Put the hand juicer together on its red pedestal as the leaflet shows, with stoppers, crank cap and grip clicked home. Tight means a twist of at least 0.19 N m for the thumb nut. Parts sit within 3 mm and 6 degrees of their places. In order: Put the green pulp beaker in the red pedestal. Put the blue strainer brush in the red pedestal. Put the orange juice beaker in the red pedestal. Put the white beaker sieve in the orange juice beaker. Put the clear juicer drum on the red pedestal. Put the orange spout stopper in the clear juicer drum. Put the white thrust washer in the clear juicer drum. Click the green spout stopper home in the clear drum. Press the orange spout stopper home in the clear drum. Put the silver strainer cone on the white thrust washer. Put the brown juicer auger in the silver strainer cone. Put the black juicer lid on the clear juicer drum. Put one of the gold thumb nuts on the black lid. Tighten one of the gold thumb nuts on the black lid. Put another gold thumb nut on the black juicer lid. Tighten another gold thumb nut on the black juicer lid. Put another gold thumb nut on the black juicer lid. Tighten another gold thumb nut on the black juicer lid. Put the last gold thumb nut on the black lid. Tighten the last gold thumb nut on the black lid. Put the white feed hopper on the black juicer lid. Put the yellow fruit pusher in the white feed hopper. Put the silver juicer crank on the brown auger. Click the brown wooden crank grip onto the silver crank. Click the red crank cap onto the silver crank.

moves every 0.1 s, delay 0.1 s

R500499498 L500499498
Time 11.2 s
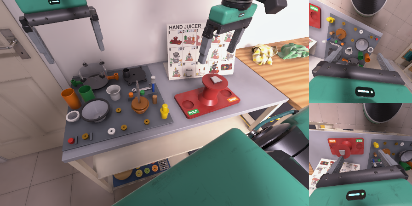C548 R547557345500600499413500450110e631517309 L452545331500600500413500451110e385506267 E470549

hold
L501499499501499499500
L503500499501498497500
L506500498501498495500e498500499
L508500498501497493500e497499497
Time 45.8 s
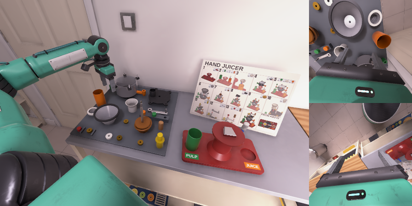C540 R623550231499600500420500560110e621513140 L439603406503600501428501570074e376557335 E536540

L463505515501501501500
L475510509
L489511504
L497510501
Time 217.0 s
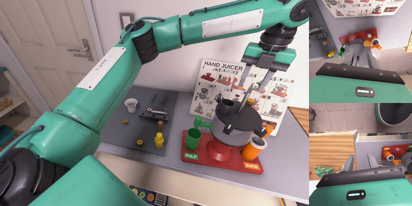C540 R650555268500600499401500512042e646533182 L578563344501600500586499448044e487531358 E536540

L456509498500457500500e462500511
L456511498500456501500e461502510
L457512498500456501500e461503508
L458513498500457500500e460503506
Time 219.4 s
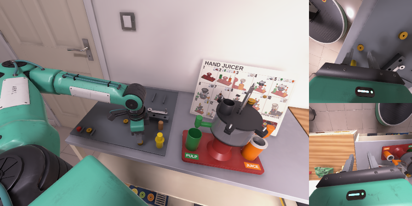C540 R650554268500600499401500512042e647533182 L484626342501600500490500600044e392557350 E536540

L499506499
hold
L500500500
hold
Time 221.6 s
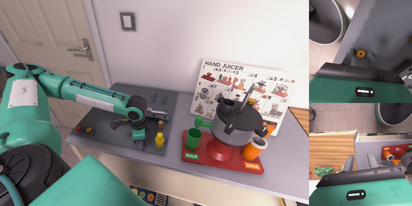C540 R650554268500600499401500512042e647533182 L485637342501600500490500599043e394560351 E536540

hold
L500499499
L500493499
L499483499500499500500
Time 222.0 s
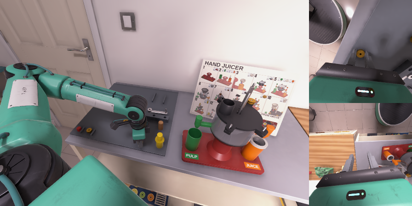C540 R650554268500600499401500512042e647533182 L485637343501600500490500599024e394560351 E536540

L502471498500494500500
L506459497500487500500e504486502
L517455494500483500500
L532458489500481500500
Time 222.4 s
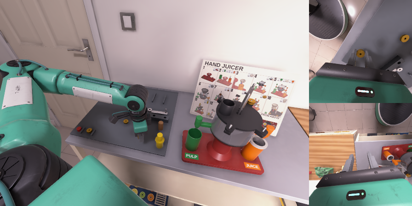C540 R650555268500600499401501512042e647534182 L487623342502600500477500597024e394557351 E536540

L541462486500480501500
L545462485500480501500
L545463484500480500500e554473520
L544464484500480499500e552472514
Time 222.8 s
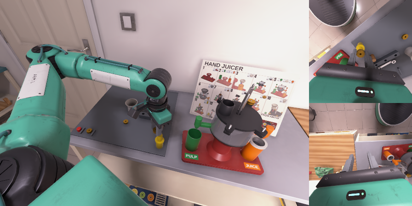C540 R650555268500600499401500512042e646533181 L505606335500600500449500586024e412549361 E536540

L544463484500479499500e553472509
L544463484500479500500e552472506
L545463485500480499500e551472501
L544464485500480499500e549473497
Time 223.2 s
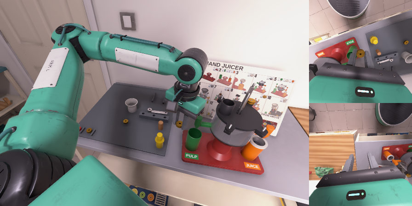C540 R650554268500600499401501512042e646533181 L525590328500600500424500566024e436535365 E536540

L544463484500480499500e548472493
L543463484500480499500e546473489
L543464485500480499500e544473486
L541466486500481499500
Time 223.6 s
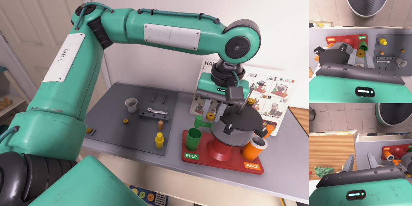C540 R650554268500600499401500512042e646533181 L547571320501600499407501536024e462519360 E536540

L532479489500485499500
L518502493500491499500
L506515497500496499500
L500514500
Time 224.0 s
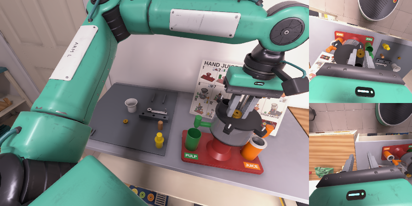C540 R650555268500600499401500512042e646533182 L557569316501600499402501521024e471515356 E536540

L498509500
L499506499
L499503499
hold
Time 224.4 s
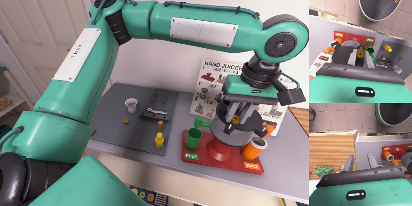C540 R650555268500600499401500512042e646533182 L557573316502600499402502520024e472518357 E536540

L498500500
hold
hold
hold
hold
L498499500
hold
L498499500
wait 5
L498503500
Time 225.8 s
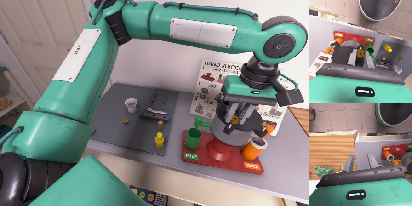C540 R650555268500600499401500512042e646533181 L557573316502600499402502520024e472518357 E536540

L498506500
L498505500500500501500
L498502500500496501500
L498502500500476500500e499493497
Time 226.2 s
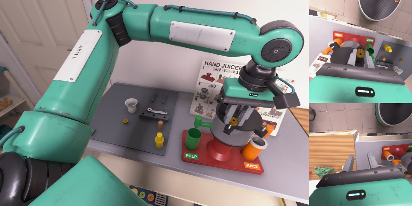C540 R650555268500600499401500512042e646533181 L557575316501600499402501520024e472519358 E536540

L498503499500454499500
L498503499500445499500e499484492
L498503500500448500500
L499502500500468500500
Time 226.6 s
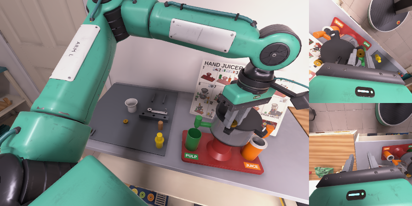C540 R650555268500600499401500512042e646533181 L556577316501600499407501463024e471514355 E536540

L499500500500489500500
hold
hold
L499501499500510500500
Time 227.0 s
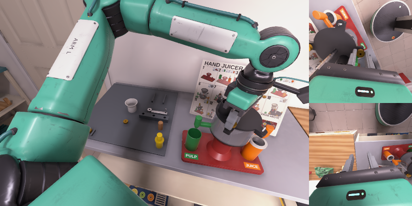C540 R650555268500600499401500512042e646533181 L557578316501600499422500438024e471511354 E536540

L499503499500522500500
L499504500500536499500e502514507
L499503500500548499500e502517508
L498501499500553500500
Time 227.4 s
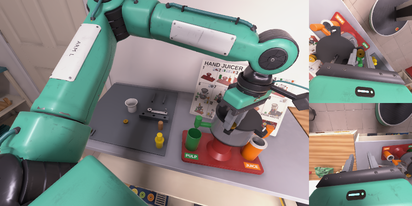C540 R650555268500600499401500512042e646533181 L557579316501600499406501466024e472515356 E536540

L499500500500554500500
L499500499500555500500e504516506
L498500499500555500500
L498500500500555500500
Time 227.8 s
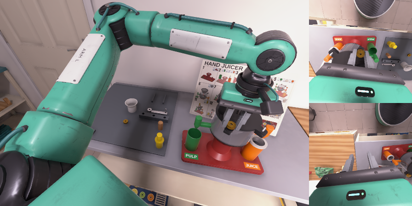C540 R650555268500600499401500512042e646533181 L557579316501600499411501546024e473522359 E536540

L498500500500555500500e503516505
L498500500500554500500
L498500500500554500500
L498500500500555500500e504514503
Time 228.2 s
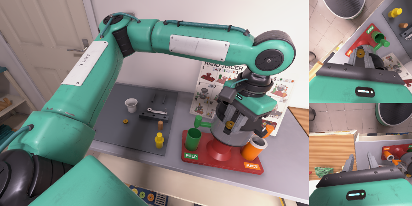C540 R650555268500600499401500512042e646533182 L556579316502600499485501599024e474531362 E536540

L498500500500554500500
L498499500500554500500
L498499500500555500500e505512502
L499499500500555500500
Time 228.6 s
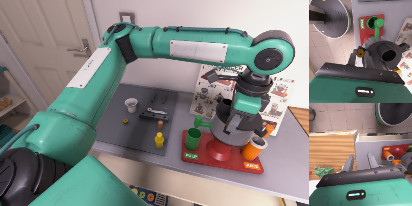C540 R650554268500600499401500512042e646533182 L556579316501600499555500584024e475535363 E536540

L499499500501555500500
L499499501501554500500e504510501
L499499501500554500500
L499499501500554500500
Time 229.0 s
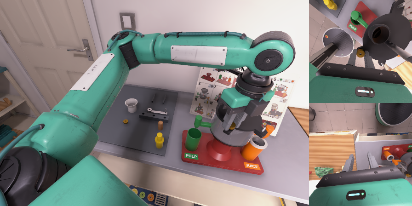C540 R650555268500600499401500512042e646533182 L556579316501600499599499515024e477540364 E536540

L499499500500555500500e503509501
L499499500500554499500e500496499
L499499500500554499500e499495499
L499499501501554499500
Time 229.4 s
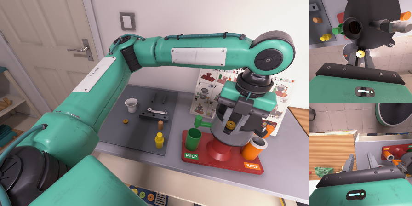C540 R650555268500600499401500512042e646533182 L556579316501600499577499436024e477543364 E536540

L500499501500554499500e502509501
L500499500500555500500
L500499500500551500500
L499499500500532500500
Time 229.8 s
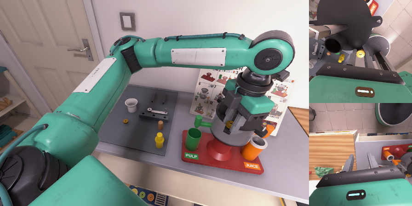C540 R650554268500600499401500512042e646533182 L556579316501600499505499400024e478545364 E536540

hold
hold
L500499500500500499500
hold
L499499500500499500511
